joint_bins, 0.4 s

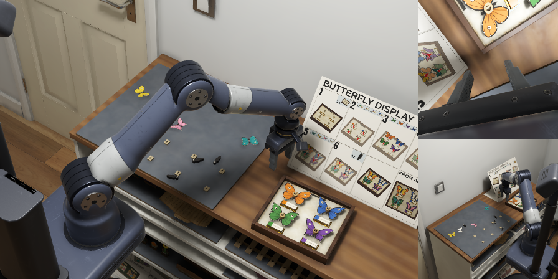R joints 32 53 60 0 66 70, 542 -308 86, 0 0 -100, -98 22 0, 59. Torso joints 527. Base. Camera -619 -777 1443, 59 37 -72, 55 -83 3

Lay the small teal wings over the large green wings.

98 129 126 128 129 218 136 128 128 128 128
